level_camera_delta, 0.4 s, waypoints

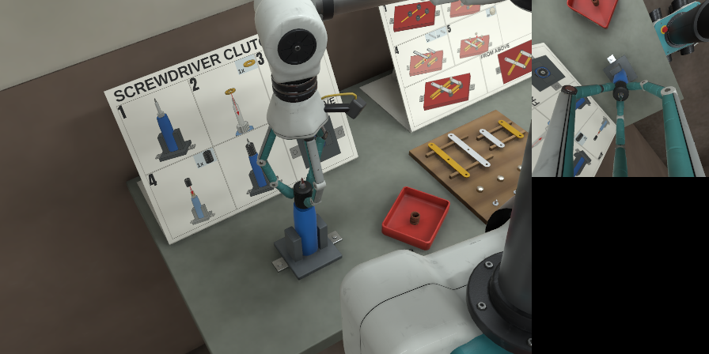R -6 658 602, 0 100 0, -57 0 -82, 23, tips 0 -18 198, 16 10 199, -16 9 199. Camera 816, -7 71 70, 100 10 0

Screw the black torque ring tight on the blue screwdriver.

R500500499500555500501t500499500i501501500m499500500
